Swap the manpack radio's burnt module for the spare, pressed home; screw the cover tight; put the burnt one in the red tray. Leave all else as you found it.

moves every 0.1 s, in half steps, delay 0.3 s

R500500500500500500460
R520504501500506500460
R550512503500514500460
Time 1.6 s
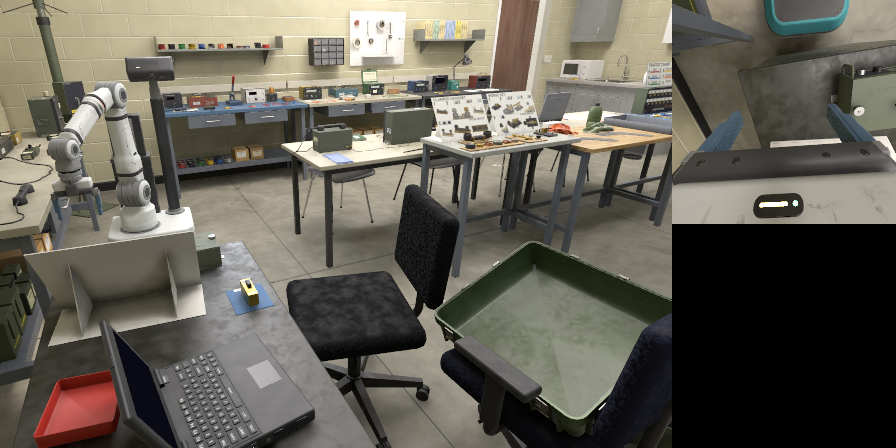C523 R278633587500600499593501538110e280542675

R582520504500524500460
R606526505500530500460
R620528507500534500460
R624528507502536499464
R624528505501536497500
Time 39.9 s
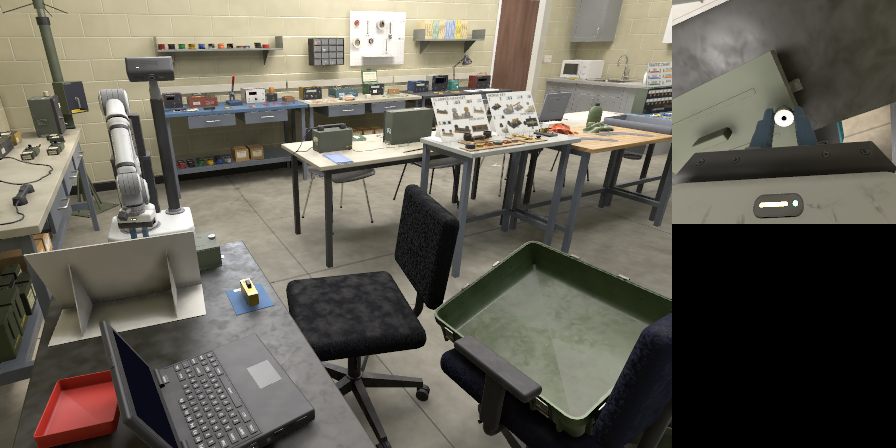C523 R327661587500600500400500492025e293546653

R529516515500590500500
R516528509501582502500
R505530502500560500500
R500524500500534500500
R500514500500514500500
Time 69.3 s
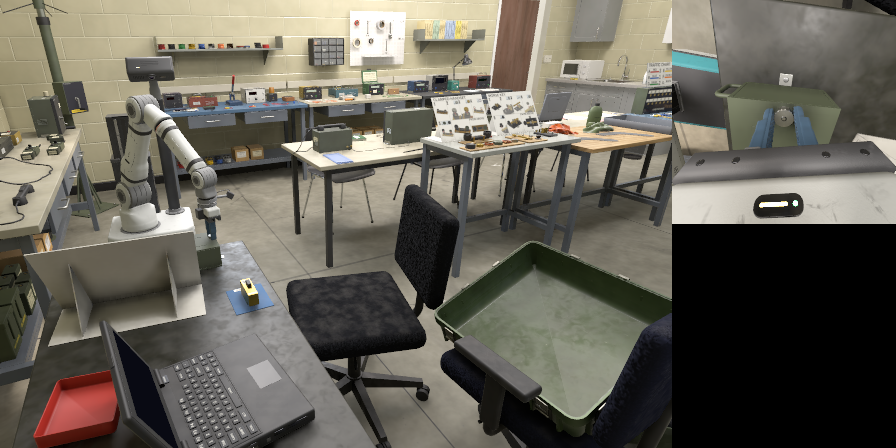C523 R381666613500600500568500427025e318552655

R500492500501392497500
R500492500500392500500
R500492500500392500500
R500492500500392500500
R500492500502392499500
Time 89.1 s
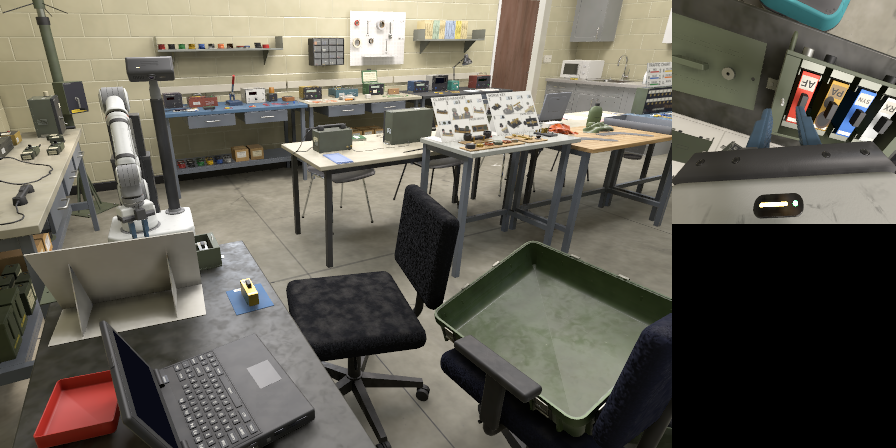C523 R329655588499600500571501570030e292545656

R534526517501518497500
R514516508499508498500
hold
hold
hold
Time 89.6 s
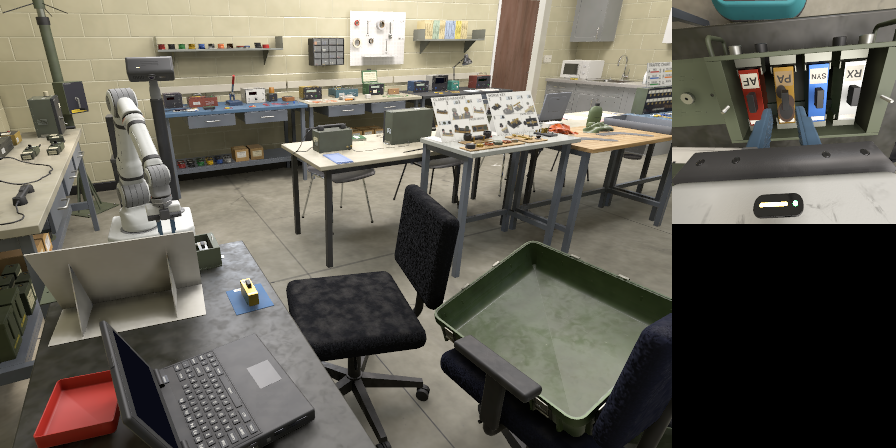C523 R347659597500600500590500545030e299546656

R500520500
R500542500
R500554500
R500550500
R500540500
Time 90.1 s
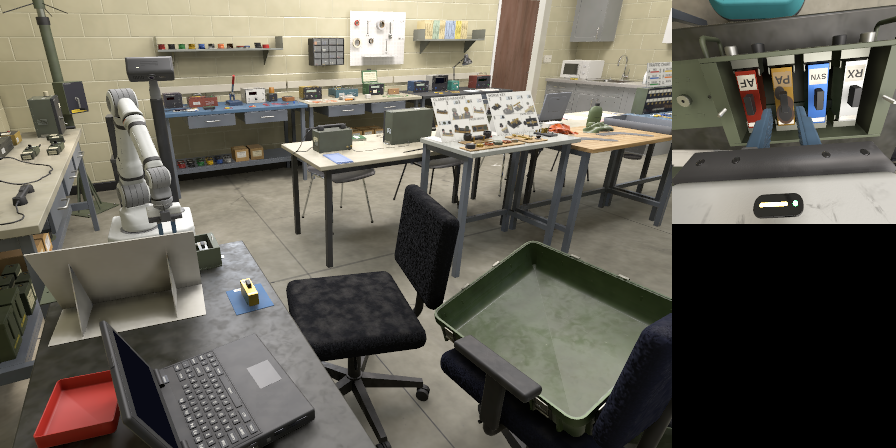C523 R347662597500600500590500544030e300546655

R500530500
R500516500500500500500
hold
R500500500
hold
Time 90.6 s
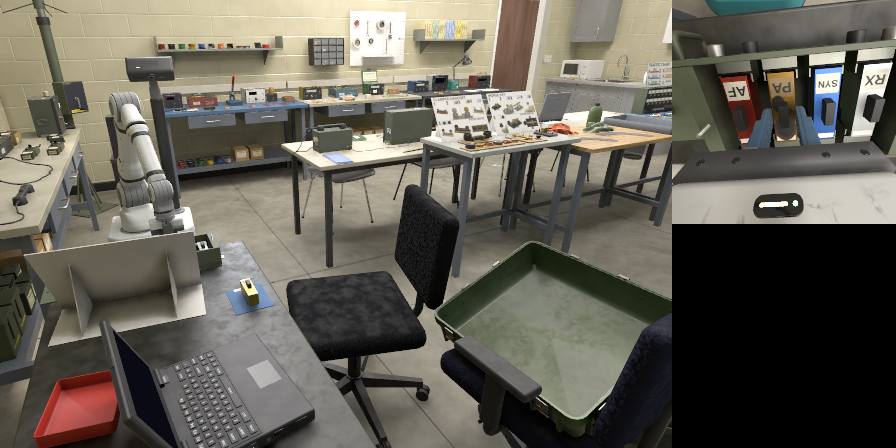C523 R347673597500600500590500544030e304549649

R500500500500500500470
hold
hold
hold
hold
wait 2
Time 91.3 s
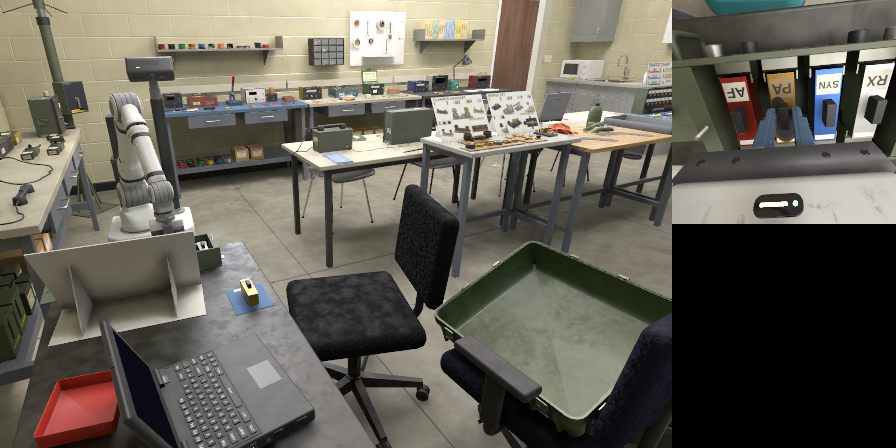C523 R347673597500600500590500544016e305549649

hold
R500490500
R500478500
R500454500
R498440501
R500428500
R504420500
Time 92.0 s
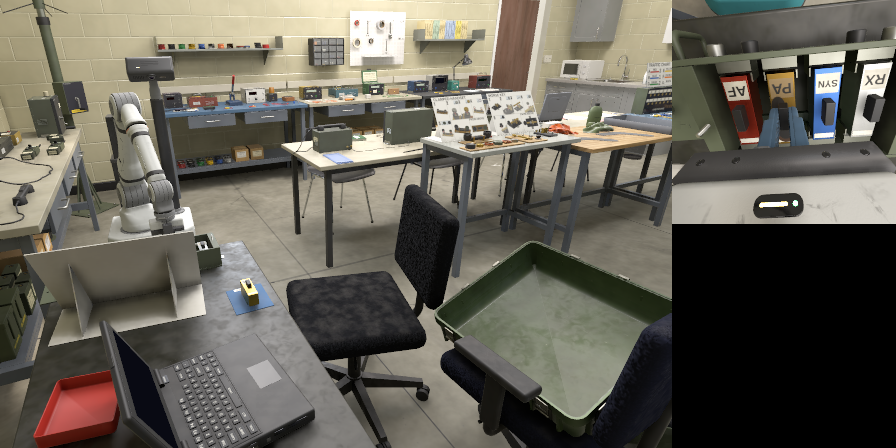C523 R347671597500600500590500544012e304549650

R521412494
R544412486
R578444475
R607482467
R622504461
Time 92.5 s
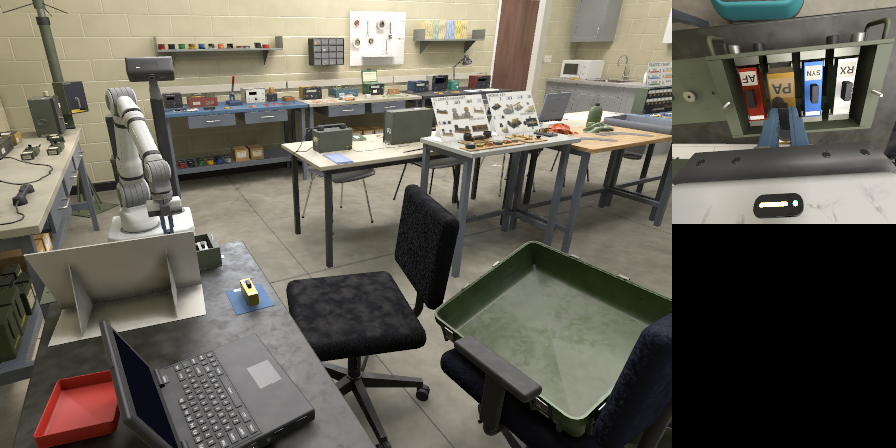C523 R349652596500600500590500544012e298545658

R624508460
R623508463
R625508462
R625510462
R619516464
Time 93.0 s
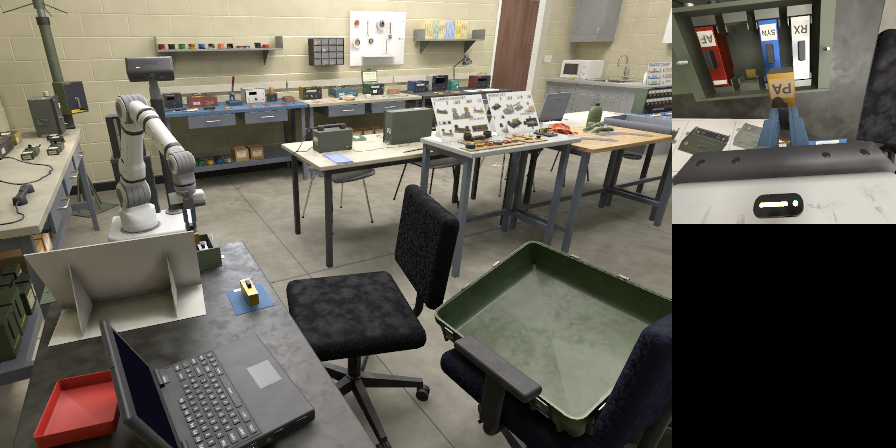C523 R375645588499600500590500544012e313552648

R598538470
R571562478
R538582488
R513590495
R499580498
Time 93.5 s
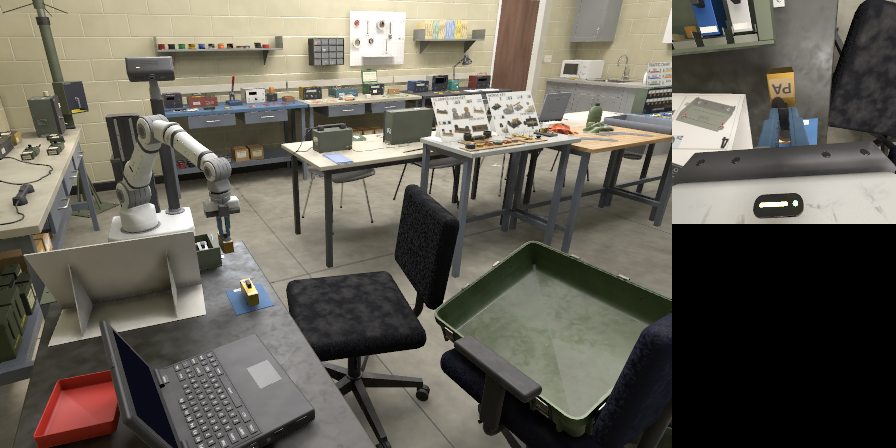C523 R405650579499600500590500544012e334570636

R499564498
R500548500
R498534501
R498518501
hold
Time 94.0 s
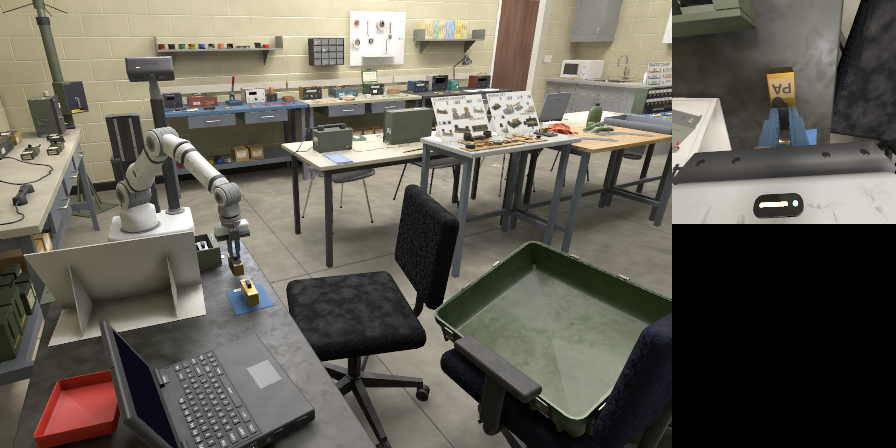C523 R410671577500600500590500544012e341579631

hold
R500504500500500500523
hold
hold
hold
hold
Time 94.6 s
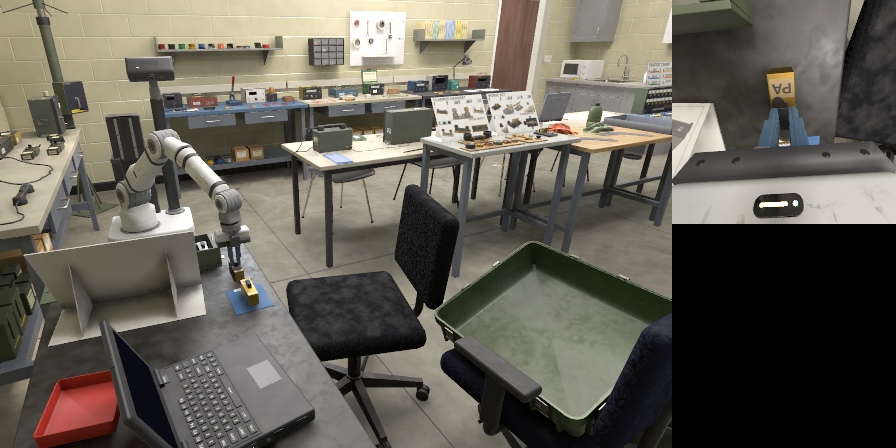C523 R410675577500600500590500544012e342580630

hold
R500486500
R500464500
R502442495495500498500
R506426487487500494500
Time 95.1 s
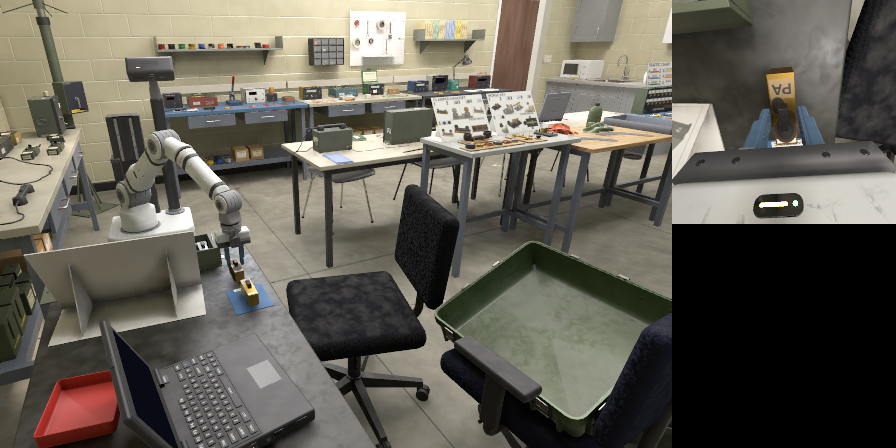C523 R410676577500600500590500544035e342580630

R521430464482498492500
R538452430479498491500
R552482404479500491500
R555496396479500489500
R556498398479500489500
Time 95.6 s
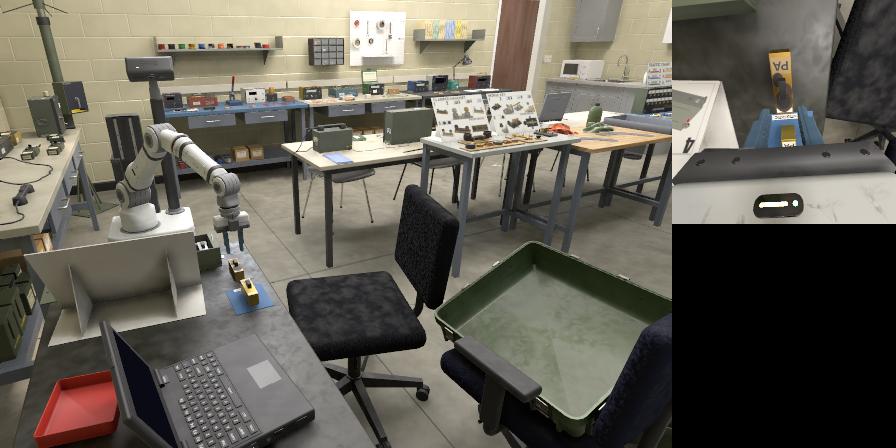C523 R413660572505599491589500545035e339575633

R556500398479500489500
R548508412481500490500
R533522439484498491500
R517524466487498494500
R508512486
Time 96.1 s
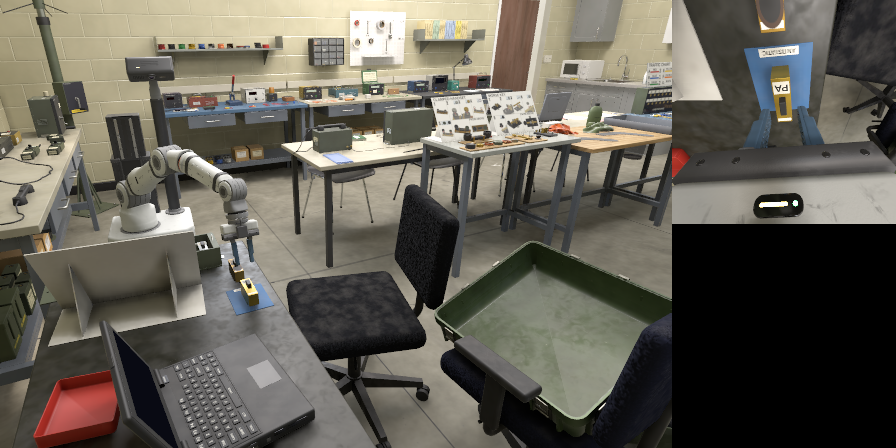C523 R427658546514595473589500545035e347593623

hold
hold
R500500500
R498510501
R496528501
R494538500500502500500
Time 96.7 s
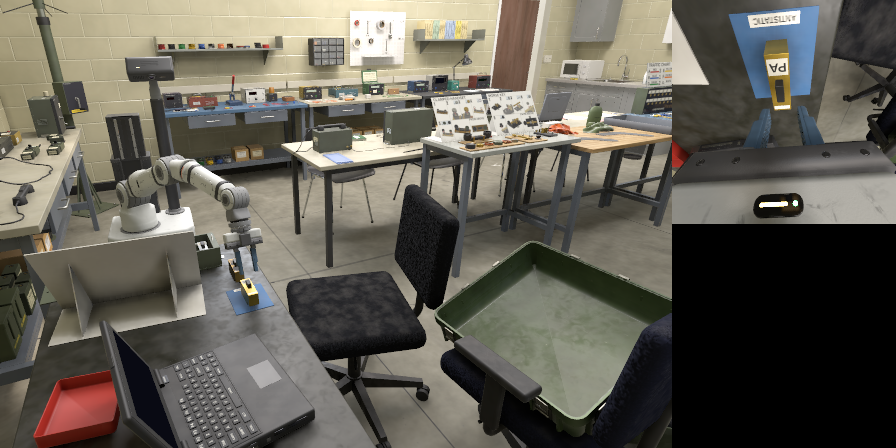C523 R431662540517593467589500545035e350601619

R494538500
R496534500
R498530501
R498522501
hold
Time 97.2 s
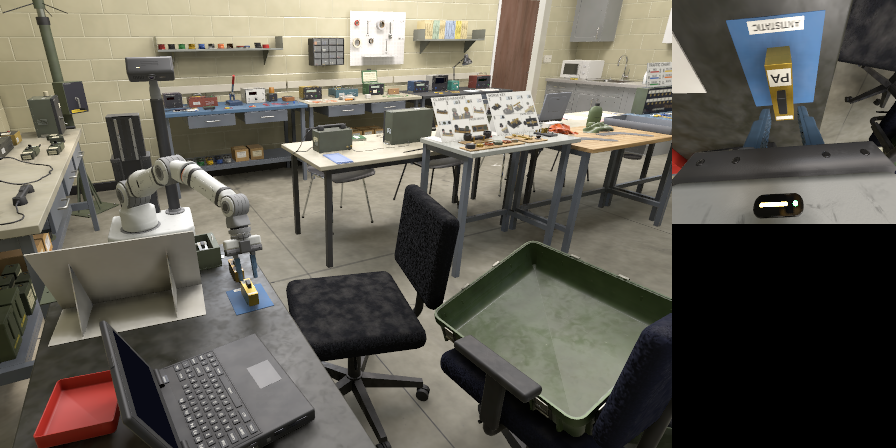C523 R430669540517593467589500545035e350601619

hold
hold
hold
R501500502500500500466
hold
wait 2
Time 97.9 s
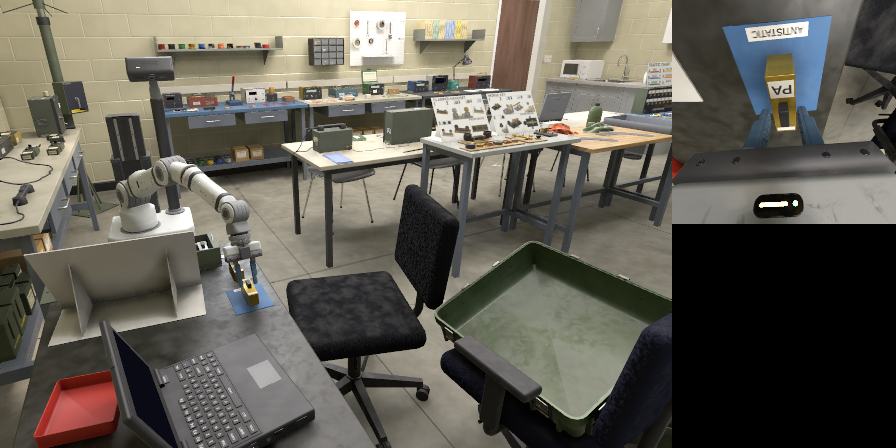C523 R429673540517593467589500545035e350602619

hold
hold
hold
hold
hold
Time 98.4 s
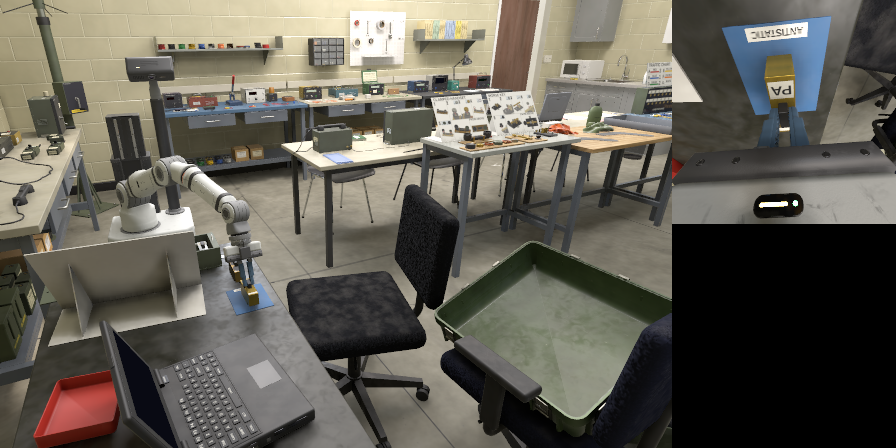C523 R429673540517593467589500545012e350602619

hold
R500474500
R500446500
R498412501
R491396505
R471388519
R447392537
R427402551
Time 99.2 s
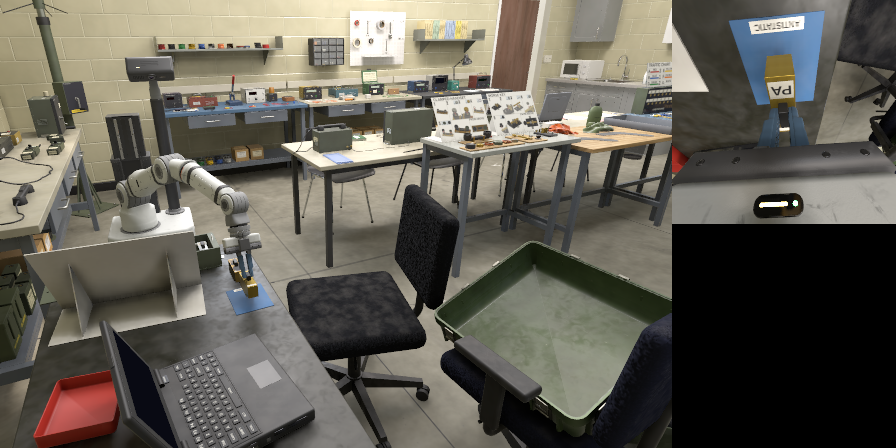C523 R429664540516593467589500545012e349599620

R415414559
R408422564
R404432568
R396460571
R391490575
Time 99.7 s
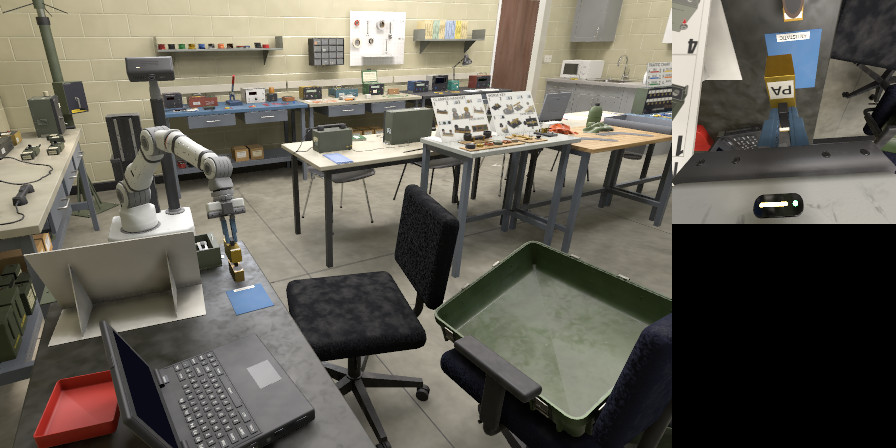C523 R415638550517593466589500545012e335574630

R387510576
R388518578
R390522577
R389524575
R389524575
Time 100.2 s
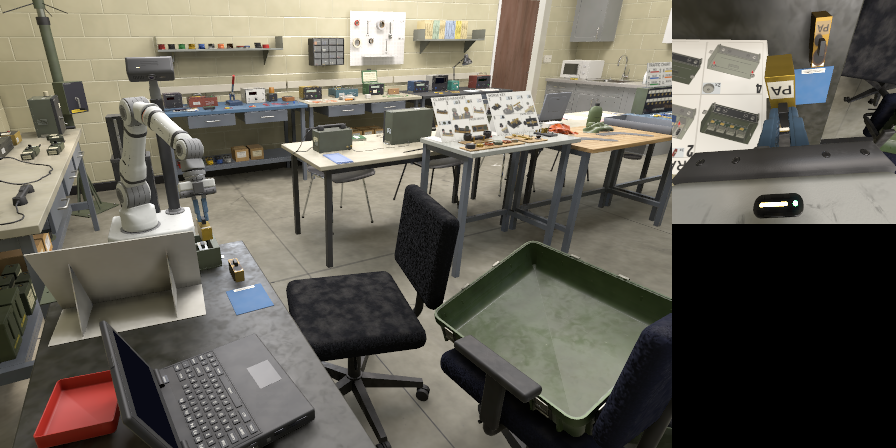C523 R388630568517593466589500545012e312552649

R391524575
R404530568
R420538555
R449550536
R473558519
